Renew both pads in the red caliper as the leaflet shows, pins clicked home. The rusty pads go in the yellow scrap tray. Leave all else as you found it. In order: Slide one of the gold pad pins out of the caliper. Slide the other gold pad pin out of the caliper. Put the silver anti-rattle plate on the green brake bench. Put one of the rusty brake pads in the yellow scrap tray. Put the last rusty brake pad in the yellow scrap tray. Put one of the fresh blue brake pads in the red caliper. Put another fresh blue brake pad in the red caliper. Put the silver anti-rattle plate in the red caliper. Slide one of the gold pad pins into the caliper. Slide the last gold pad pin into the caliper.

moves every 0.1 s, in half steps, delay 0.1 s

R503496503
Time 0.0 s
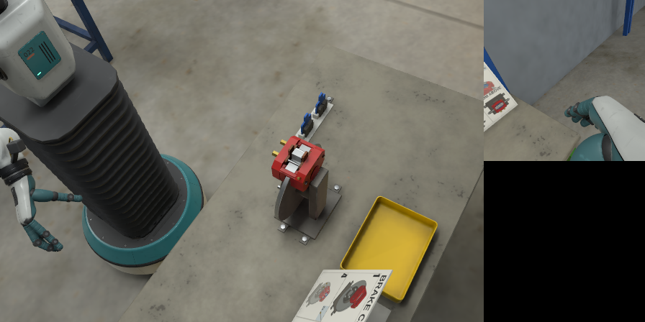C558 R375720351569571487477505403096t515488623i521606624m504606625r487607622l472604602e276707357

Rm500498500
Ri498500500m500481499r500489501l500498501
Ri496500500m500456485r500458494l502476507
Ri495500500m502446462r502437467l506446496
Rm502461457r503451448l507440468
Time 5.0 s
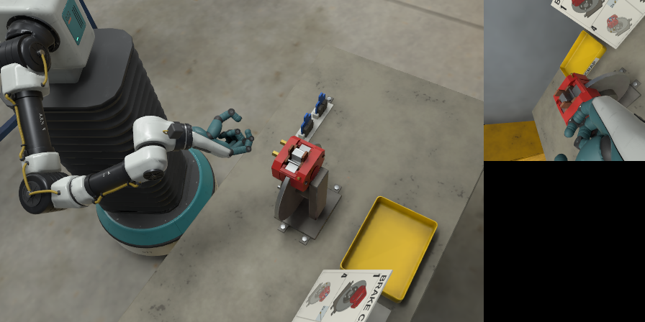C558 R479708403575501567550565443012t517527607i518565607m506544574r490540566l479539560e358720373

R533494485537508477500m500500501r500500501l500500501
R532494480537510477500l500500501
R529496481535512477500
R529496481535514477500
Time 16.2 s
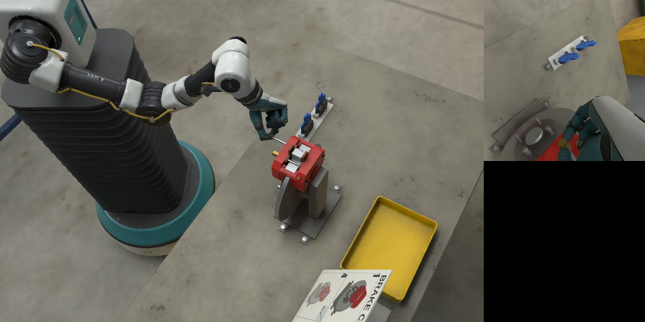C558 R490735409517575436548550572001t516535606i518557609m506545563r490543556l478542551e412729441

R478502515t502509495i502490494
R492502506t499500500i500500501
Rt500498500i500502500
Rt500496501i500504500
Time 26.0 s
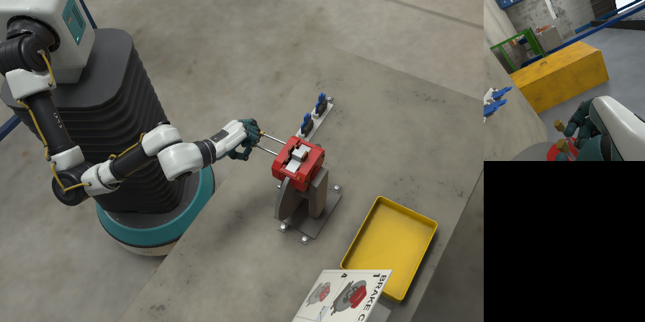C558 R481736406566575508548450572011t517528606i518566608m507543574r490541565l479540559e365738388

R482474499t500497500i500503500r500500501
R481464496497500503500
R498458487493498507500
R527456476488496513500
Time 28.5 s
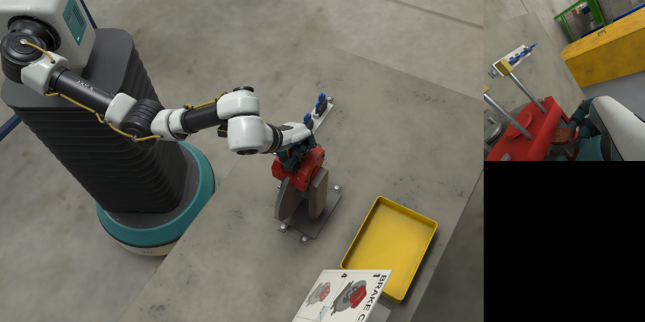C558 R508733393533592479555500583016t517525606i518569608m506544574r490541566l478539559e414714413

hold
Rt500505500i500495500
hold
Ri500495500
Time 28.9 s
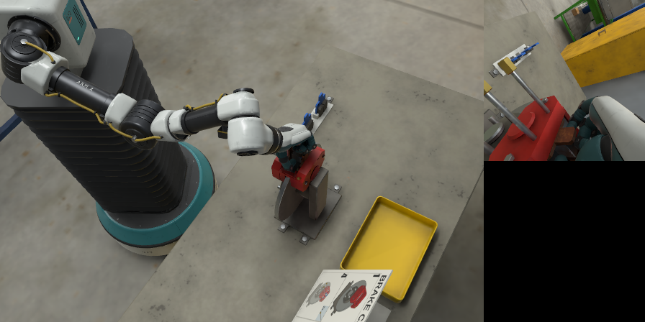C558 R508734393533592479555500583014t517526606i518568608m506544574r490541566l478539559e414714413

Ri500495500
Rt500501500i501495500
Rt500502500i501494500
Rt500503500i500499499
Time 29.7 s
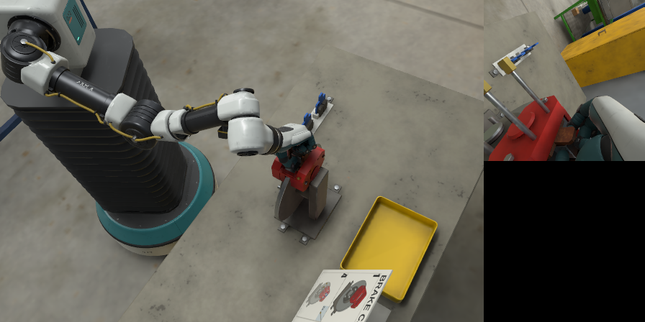C558 R508734393533592479555500583005t518532606i518560608m507544573r490541565l478539559e414714413

Rt500505498i501492497m500500497r500500497l501501497
Rm500500497r500500497
Rm500500497r500500497l501501498
Rm500500497r500500497l500500498
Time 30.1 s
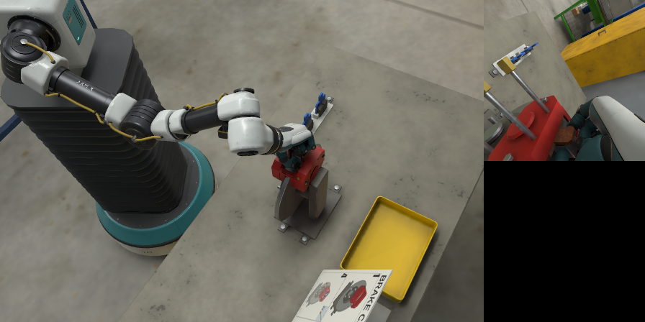C558 R508734393533592479555500583005t518532606i518560608m507544568r490540561l479540555e414714413

R497494503
R497486503m500500497r500501497l500500498
R497474503
R497454503t500505497m500500497l500501498
R496440502
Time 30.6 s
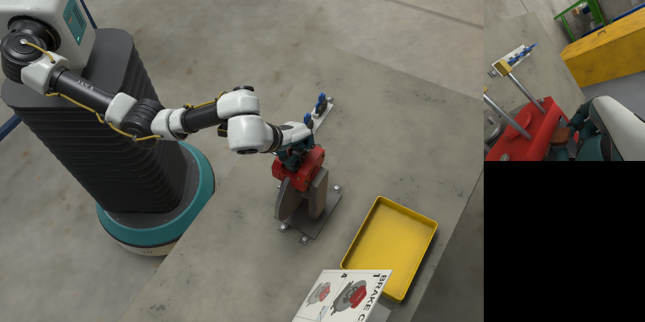C558 R508731393533592479555500583005t518532606i518560608m507544565r490541557l479540552e414713413

R493434496m500501498r499501499l500501499
R488438486
R472450466
R456462445503498500500
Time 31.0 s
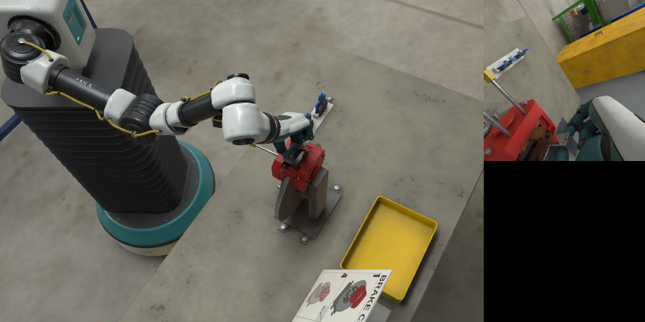C558 R507720391533592479555500583005t518532606i518560609m507545562r490542556l478541551e416708412

R439486430503496500500
R432512426504494501500
R429542429
R433562437501496501500
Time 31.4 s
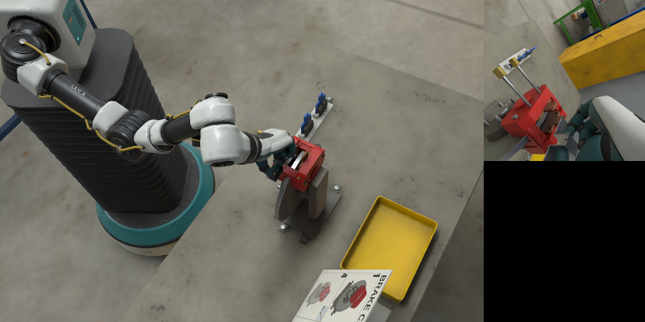C558 R496720377533593481553498585005t518532606i518560609m507545562r490542556l478541551e410709402

R436580451
R441590461500498503500
R445598474
R451602482499498501500
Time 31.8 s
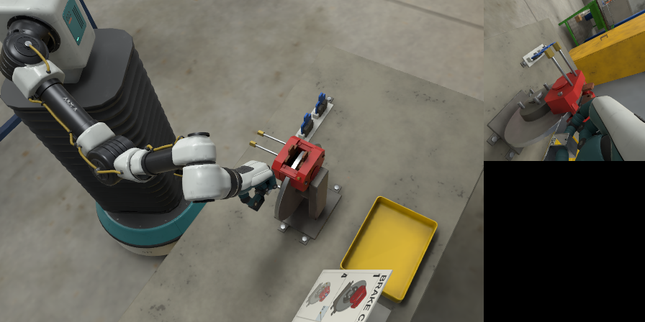C558 R484736368532593482552499586005t518532606i518560609m507545562r490542556l478541551e396718391

R456608492499500501500
R460610496
R463610501500502500500
R463610504499504499500
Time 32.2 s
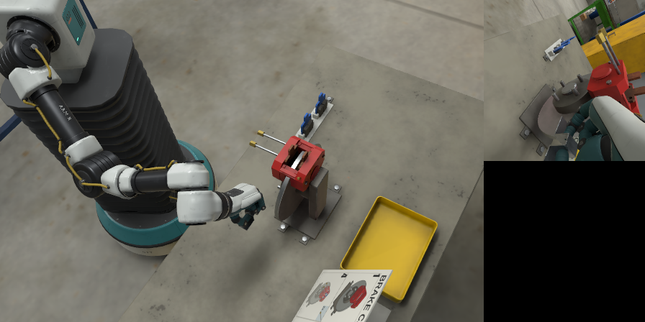C558 R476757366531593481552500586005t518532606i518560609m507545562r490542556l478541551e384727387

R463610504497504497500
R462608506497504497500
R468596505500504497500
R472582507500504497500
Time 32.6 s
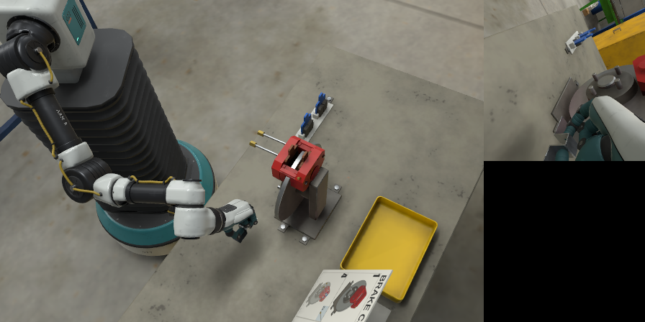C558 R470779366532592479554500584005t518532606i518560609m507545562r490542556l478541551e373735388

R480558504
R486536503497502500500
R496512502
R497504503
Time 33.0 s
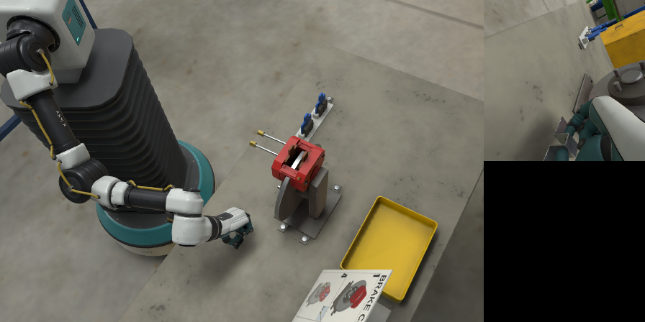C558 R466789366532592478556500583005t518532606i518560609m507545562r490542556l478541551e369739390

hold
hold
R499502501
R499508501501500499500
R499518501
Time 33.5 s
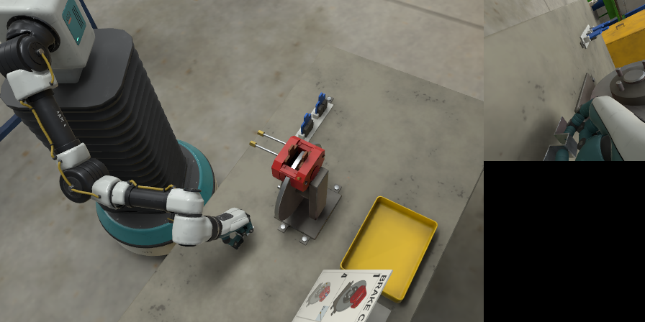C558 R466790366532592478556500583005t518532606i518560609m507545562r490542556l478541551e369739390

R497522503501500499500
R497520503501500499500
R497512503t499504498i501494497r500501499
R499504501t500501499i501498499r500501500
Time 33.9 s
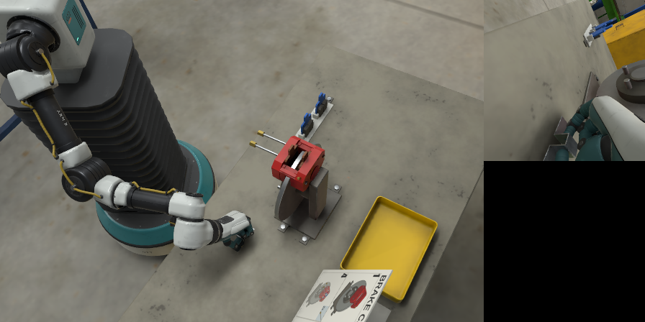C558 R466795366533592479556499583005t518532606i518560609m507545562r490542556l478541551e370740392

Rt500499500i500501500r500499500
Rt500496500i499503500r500499500
Rt500494500i499505499
Rt499492500i499508499m500499505r500500503l500500503
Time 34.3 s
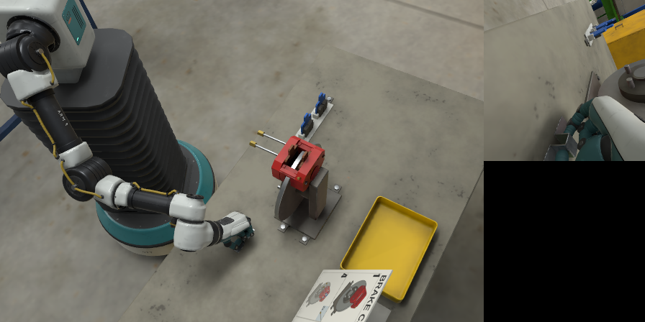C558 R467796366533592479556498583008t518531606i518562609m507545562r490542556l478541551e370740392

Rt499497500i499506499m500499506r500499504l500499503
Ri500503500m500501507r500499507l501498506
Rt500501500m500500506
Ri500499500m500499505r500500504l500500503
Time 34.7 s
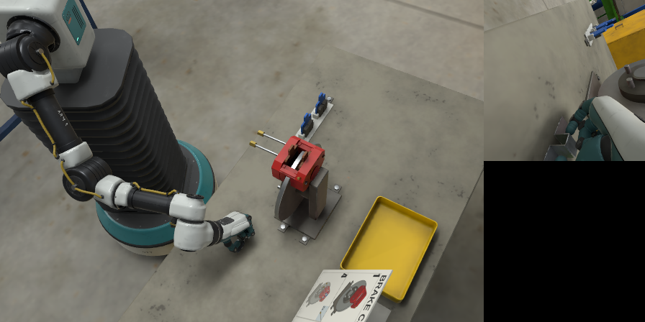C558 R467796366533592479556498583017t517525606i517569608m507544568r490541561l478540555e370740392

Rr500500502l500500502
Rm500500502r500500502
hold
Rl501500501
R497492503
R497482503
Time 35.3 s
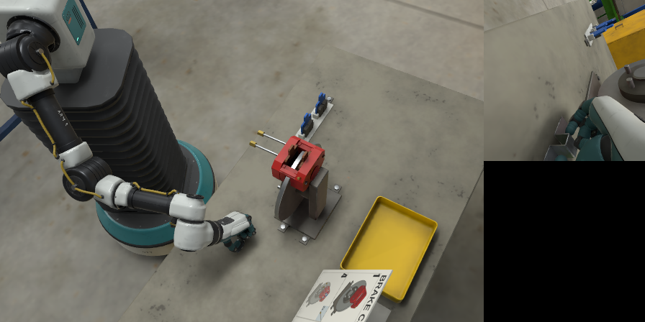C558 R467796366533592479556498583016t517525606i517568608m507544574r490540566l479539559e370740392

R499464501t500498500i500502500
R500444503
R505424510500498500500t500499500
R511406518500496503500
